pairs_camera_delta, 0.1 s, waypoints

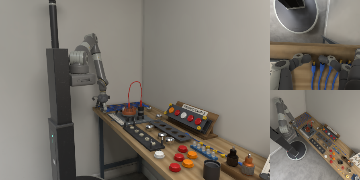R -297 204 1953, -2 97 23, -45 -22 87, 20, tips 0 -23 158, 30 125 157, 0 21 160, -30 126 156. Base. Camera 558, 1 -98 -18

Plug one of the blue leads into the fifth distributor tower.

position x=+22 y=-1 z=+11 rotation rx=+0.7 ry=+0.0 rz=-1.2 grip=-1 thumb thumb_x=+0 thumb_y=+0 thumb_z=+0 index index_x=+0 index_y=+0 index_z=+0 middle middle_x=+0 middle_y=+0 middle_z=+0 ring ring_x=+0 ring_y=-1 ring_z=+0 | base forward=+0 left=+0 turn_left=+0.0
